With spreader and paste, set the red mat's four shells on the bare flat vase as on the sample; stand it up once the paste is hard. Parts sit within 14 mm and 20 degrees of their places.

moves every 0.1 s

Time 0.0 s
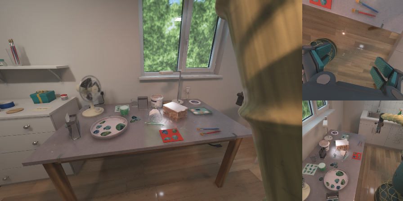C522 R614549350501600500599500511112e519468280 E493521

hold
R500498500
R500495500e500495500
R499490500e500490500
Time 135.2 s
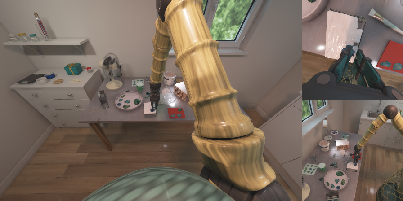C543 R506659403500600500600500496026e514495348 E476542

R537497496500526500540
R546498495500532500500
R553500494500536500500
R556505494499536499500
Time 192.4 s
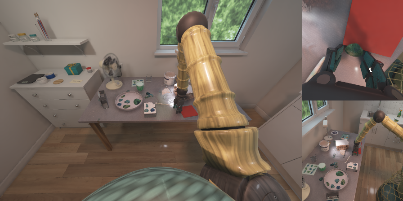C543 R560680413500600500518500402060e536515366 E476542

R500500500500500500480
hold
hold
hold
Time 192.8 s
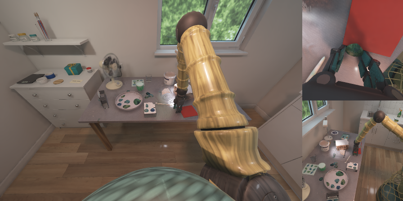C543 R560680413500600500518500402048e535515366 E476542

hold
hold
hold
hold
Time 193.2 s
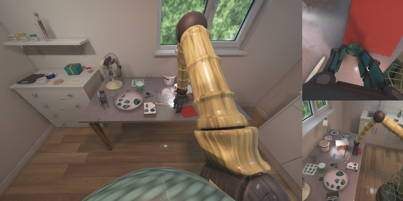C543 R560680413500600500518500402048e535515366 E476542

R500494500
R500487500
R499477500
R498469499
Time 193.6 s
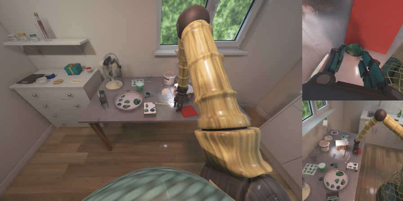C543 R560673413500600500518500402048e535511363 E476542

R496463500500498500500
R492463499499494500500
R480470500499484500500
R466480500500474500500
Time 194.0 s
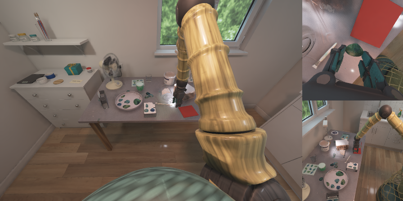C543 R556660413500600500530500404048e531500356 E476542

R453489500500465499500
R445494500500458500500
R441497500500456500500
R441498500500455501500
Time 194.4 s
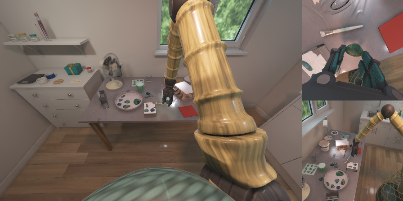C543 R534657414501600500578499437048e524497352 E476542

R441500499500455501500
R444502499501457501500
R450503500501462501500
R460503500500469501500
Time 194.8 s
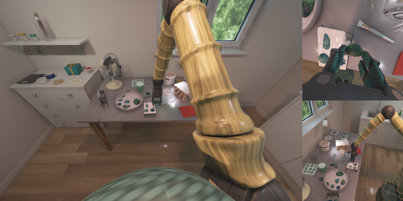C543 R508658414500600500600500501048e520498352 E476542

R472502500500479501500
R482502500500486500500
R490501499500493500500
R497500499
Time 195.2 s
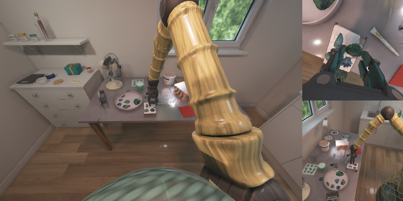C543 R501659414501600500598500519048e518499353 E476542

hold
hold
hold
hold
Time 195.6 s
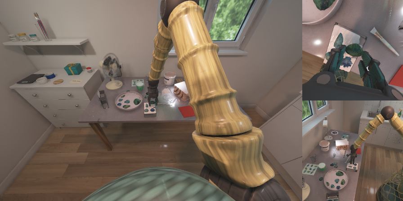C543 R502659414500600500598500519048e518499353 E476542

R501505500
R501511500
R501513500
R501512500
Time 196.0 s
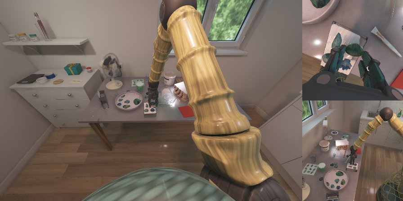C543 R502663414500600500598500519048e518502354 E476542

R500510499
R500508499
hold
R500501500
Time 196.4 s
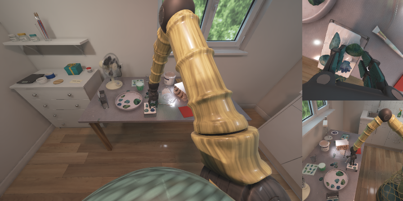C543 R502666414500600500598500519048e517504356 E476542

hold
hold
R500500500500500500510
R500500500500500500506
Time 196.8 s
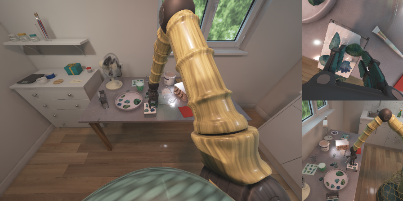C543 R502666414500600500598500519048e517504356 E476542

hold
hold
hold
hold
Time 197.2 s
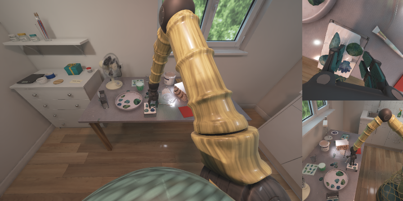C543 R502666414500600500598500519054e518504356 E476542

hold
hold
hold
hold
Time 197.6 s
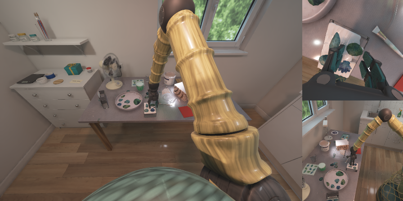C543 R502666414500600500598500519054e517504356 E476542

R499496499
R499490499
R499486502
R499487507
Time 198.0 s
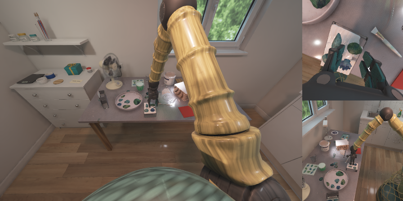C543 R502662415500600500598500519054e518502355 E476542

R498492511
R497497513
R497500509
R499500504
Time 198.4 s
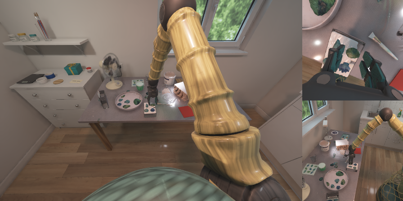C543 R501661419500600499598500519054e518503355 E476542

hold
R500499500
hold
R499500500501500500460
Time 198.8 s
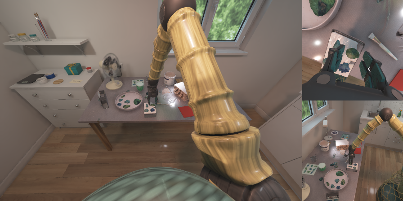C543 R501660419500600500598500519054e518503355 E476542

R500500500501500500460
R500499499500500500460
R500499499500500500460
R500500500500500500481
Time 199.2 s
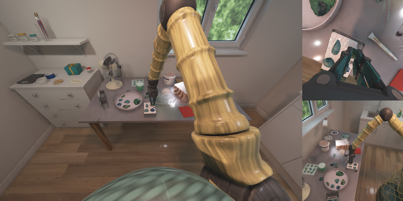C543 R501660419500600500598500519007e518503355 E476542

hold
hold
hold
hold
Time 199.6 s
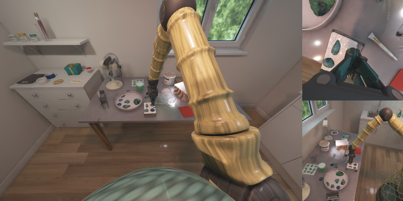C543 R501660419500600500598500519000e518503355 E476542

hold
hold
hold
R499501500
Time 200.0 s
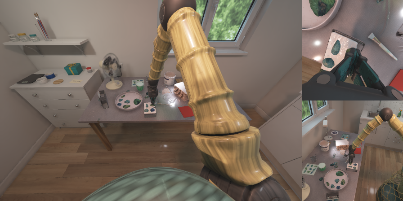C543 R501660419500600500598500519000e518503355 E476542

R499504500
R500507500
R500508499
R500507499
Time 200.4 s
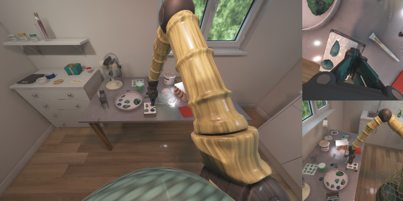C543 R501663419500600500598500519000e517504356 E476542

R500507499
R500506500
hold
hold
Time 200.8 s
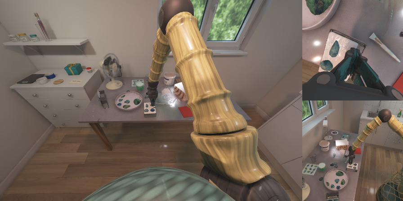C543 R501664420500600500598500519000e517506357 E476542

hold
hold
hold
R500495499
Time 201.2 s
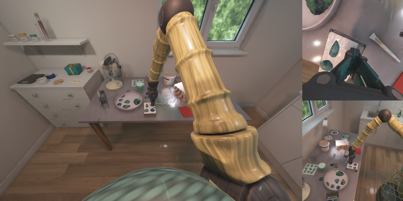C543 R501664419500600500598500519000e517505357 E476542

R500485499
R504476499
R511473499
R528481498
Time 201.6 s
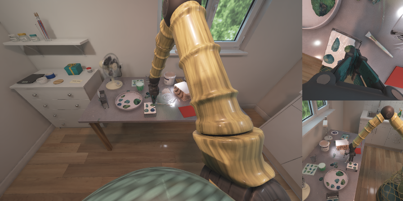C543 R505655419500600501598500519000e520499353 E476542

R544492497
R556498495
R560498495
R561500493
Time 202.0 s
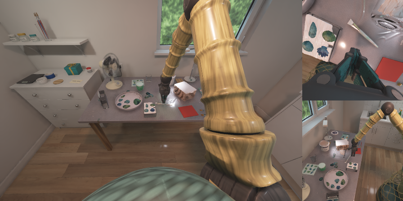C543 R528653416500600500598500519000e536495352 E476542

R561502494
R562506494500501499500
R562508495
R561511494500502500500
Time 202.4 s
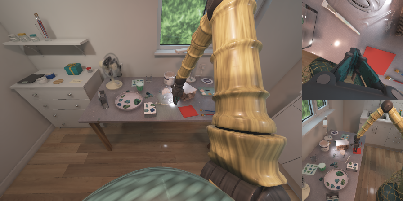C543 R555656414500600500598500518000e554495352 E476542

R560513494
R561514494500502499500
R557515494500502499500
R546516495500502499500
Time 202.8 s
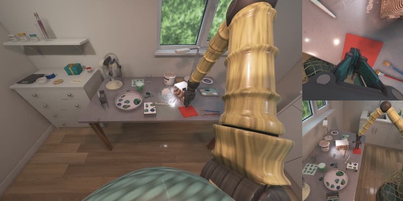C543 R580663411499600500599501515000e573500352 E476542

R535517497
R519517498
R506517499
R500510500
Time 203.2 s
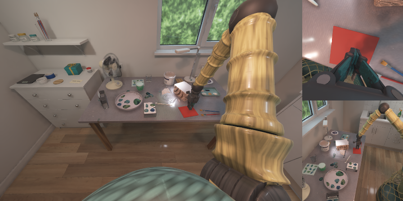C543 R587670410500600500599500515000e580506354 E476542

hold
hold
hold
R499504500500501500540
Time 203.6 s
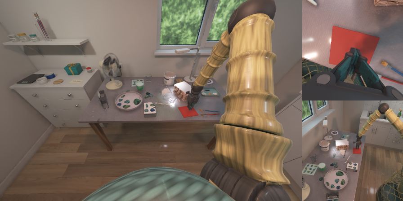C543 R587670410500600500599500514000e580507355 E476542

R499509500500501500540
R499512499500500500540
R498511499500500500540
R498510499500500500535
